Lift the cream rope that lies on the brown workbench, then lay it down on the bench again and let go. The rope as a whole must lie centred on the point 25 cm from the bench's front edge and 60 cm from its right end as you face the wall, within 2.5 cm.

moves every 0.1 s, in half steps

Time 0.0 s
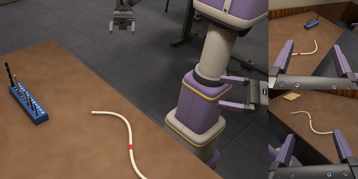C541 R497614461499517401400504502068e539569499 L557598366404507527525482595068e637563384

R502498501500500500473 L502498501
R502500492502500501500
R507500477506500500500
R511500455513502500500
R513498435519504499500
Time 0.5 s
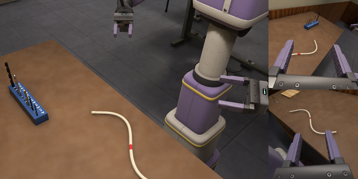C541 R499615454498524403400504503041e543569499 L557598366404507527525482595068e637563384

R514496419523504499500 L504500501
R515494408527504500500
R516492405527504500500
R516490405527504500500
R516490405527504500500
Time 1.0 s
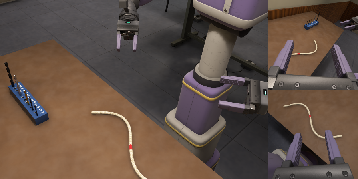C541 R502613428496549413400504507041e548570499 L557598366404507527525482595068e637563384

R518488405527504500500e478518470
R517488407527504500500e485530445
R515488406527504500500e492536422
R515490406527504500500
R515492406527504500500
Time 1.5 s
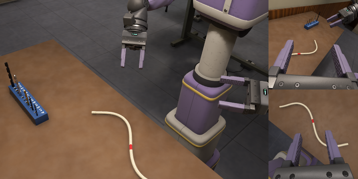C541 R506611401493569428401502512041e544577483 L557598366404507527525482595068e638563384

R514494412527504500500
R513496422525504501500e502506394
R509498440518502501500e508498411
R508500461513502500500e509494436
R506500481e507496462
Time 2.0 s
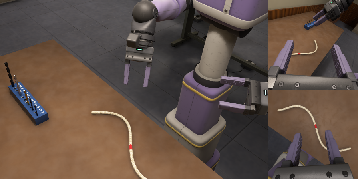C541 R509611383491581442401500515041e544579458 L557598366404507527525482595068e638563384

hold
R501498504500500500500
hold
R499500502
hold
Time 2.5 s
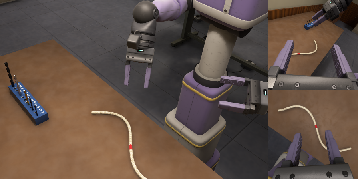C541 R509611383491581443401500515041e545579456 L557598366404507527525482595068e638563384

L499500502
R501506502e499506498 L499506504e498510501
R501516504e499516498 L501514504e497522503
R501526504e499528498 L501524504e496532505
R499536504e499536498 L499536504e494542505
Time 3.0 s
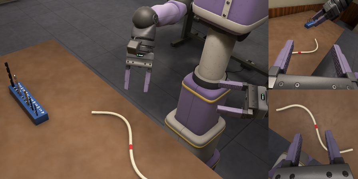C541 R509616383491581443401500515041e545582456 L557603366404507527525482595068e637567385

R499546502e499540498 L499546504e493548504
R501550502e499540498 L501550502e491550503
R501544502e501540498 L501544502e493546502
R501538504e499540498 L501538502e498542501
R501538504e499540498 L501538504e498542501
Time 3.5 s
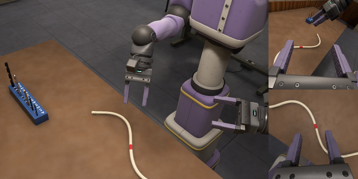C541 R509628383491581443401500515041e545593456 L557615366404507527525482595068e636580387

R499540504e499540498 L501540504e498542501
R499538502e499540496 L499538504e498542499
R501538502e499540498 L499538502e498542501
R501536502e499540498 L501536502e498542501
R499538504e499540498 L501536502e498542499
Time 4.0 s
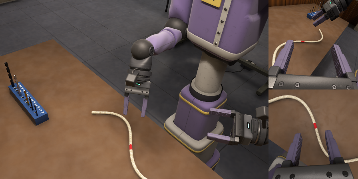C541 R509639383491581443401500515041e545605456 L557626366404507527525482595068e636591387

R499538504e497540497 L499538504e498542499
R501538502e497540497 L499540504e496542501
R501538502e499540498 L499538502e498542501
R499538502e499540498 L501538502e498542499
R499538502e499540498 L501538504e498542499
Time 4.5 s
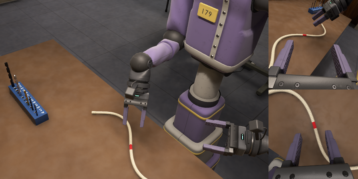C541 R509651383491581443401500515041e545616456 L557638366404507527525482595068e635603388

R501540504e499540498 L501540504e498542501
R501538504e499540498 L499536502e498542501
R499532502e497540497 L499532502e499540502
R499524502e497538495 L501524502e504536501
R501514502e499524498 L501514502e502524501
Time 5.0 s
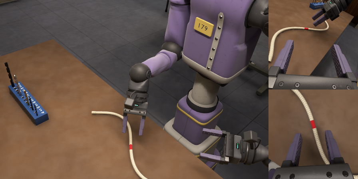C541 R509660383491581443401500515041e545627456 L557647366404507527525482595068e636614389

R501504502
hold
hold
hold
R499512498
R498524493
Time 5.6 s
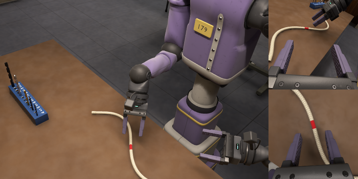C541 R509661382491581443401500515041e545628456 L557647366404507527525482595068e636615389

R498532493
R499536496
R499532498
R499522502
R499510502 L499498504
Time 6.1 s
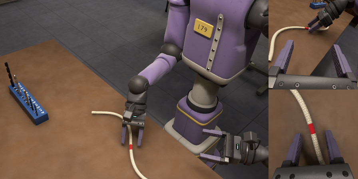C541 R509669380492581443401500515041e544628454 L557647366404507527525482595068e636615389

hold
hold
R499500502500500500460
hold
hold
hold
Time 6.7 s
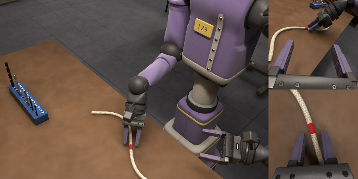C541 R509669380491581443401500515027e544628454 L557647366404507527525482595068e636615389

hold
R501500502
hold
hold
R501488502
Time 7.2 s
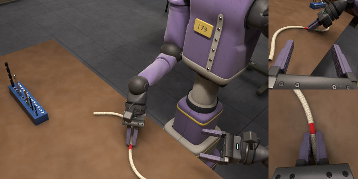C541 R508669380491581443401500515008e544628454 L557647366404507527525482595068e636615389

R501472502
R498452501498502499500
R495434503
R493418504496504501500e492498493
R489408503496504501500e485496487
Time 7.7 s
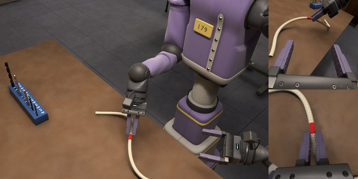C541 R508655381490580441401500517008e544627453 L557647366404507527525482595068e636615389

R482402503496504501500e480494475
R478402504496506501500e474490469
R474404505496506501500e465486464
R465406506496504501500
R455408510496504501500
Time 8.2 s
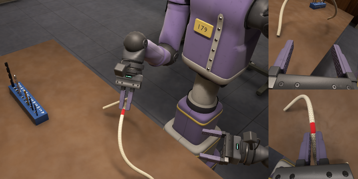C541 R501629381487578439402500521009e536624445 L557647366404507527525482595068e636615389

R448412512496506501500
R440422511495506503500
R431432513495506503500
R422444516496506501500
R418454517496506501500e438462496
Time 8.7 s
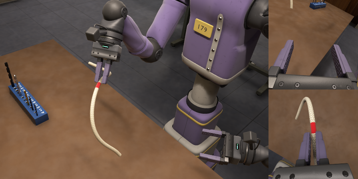C541 R483609384483576437403500526009e520615437 L557647366404507527525482595068e636615389

R424470517495504503500
R435484516495504503500
R453492511
R471496508
R486498506499502502500
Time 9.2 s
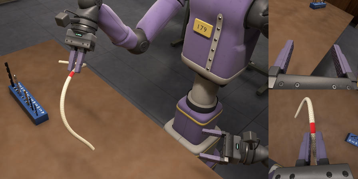C541 R467604387481574435404500528009e511609438 L557647366404507527525482595068e636615389

hold
hold
hold
hold
hold
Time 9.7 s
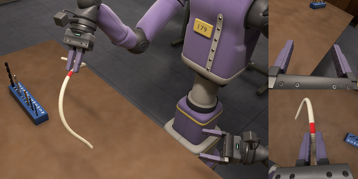C541 R467604387480574435404500529009e511609438 L557647366404507527525482595068e636615389

R501500504
hold
R501498504
R501498504
hold
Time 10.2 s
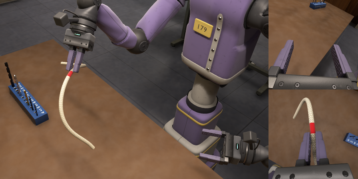C541 R467604388480574435404500529009e511609438 L557647366404507527525482595068e636615389

hold
hold
hold
hold
hold
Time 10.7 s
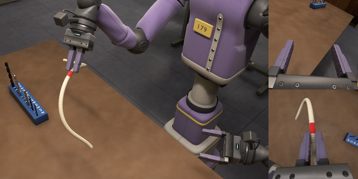C541 R467604388480574435404500529009e511609439 L557647366404507527525482595068e636615389

hold
hold
hold
hold
hold
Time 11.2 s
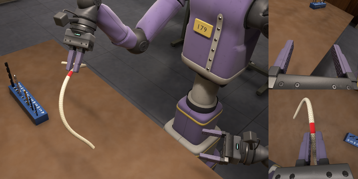C541 R467604388480574435404500529009e511609438 L557647366404507527525482595068e636615389

hold
hold
hold
R494510505
R486526506
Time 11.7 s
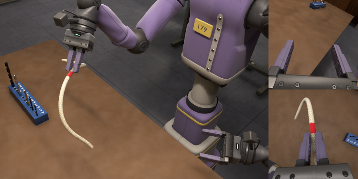C541 R467605388480574435404500529009e511609439 L557647366404507527525482595068e636615389

R481546507502502499500
R483564508
R488580507502502499500
R490592505504502499500
R494596505504502499500
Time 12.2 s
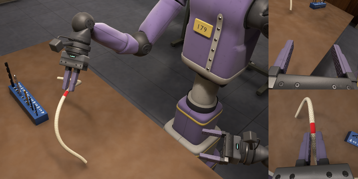C541 R462622388481575437405500530009e514614443 L557647366404507527525482595068e636615389

R498598506504502499500
R498596506504502499500
R499590504504502499500e507510511
R501584504e503508509
R503576505
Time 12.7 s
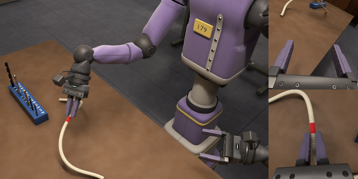C541 R461650389481578441405500531009e518618446 L557647366404507527525482595068e636615389

R501566502500502500500
R501558502
R503548503
R501540502
R501530502
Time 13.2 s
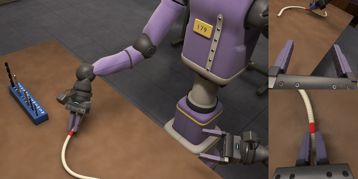C541 R461666389480578441405500532009e518618446 L557647366404507527525482595068e636615389

R501522504
hold
R501500502
hold
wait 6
R501498502500500500522
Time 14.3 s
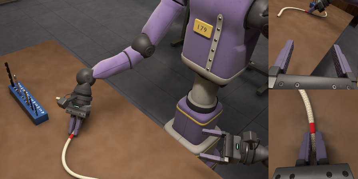C541 R461669389480578441405500532009e517617445 L557647366404507527525482595068e636615389

hold
hold
hold
hold
hold
R503486505500500500537
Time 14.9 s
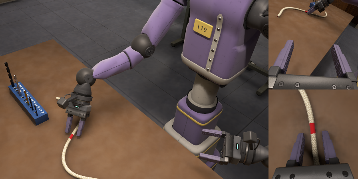C541 R461669389480578441405500532031e517617445 L557647366404507527525482595068e636615389

R503466509
R506442516
R509420526
R511406533
R512404537
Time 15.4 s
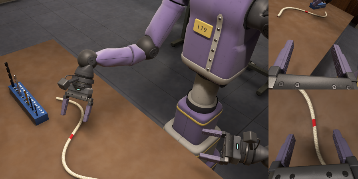C541 R463652394480578441405500532068e521621449 L557647366404507527525482595068e636615389

R511418533e493500517
R507440525
R506464516
R502484507
hold
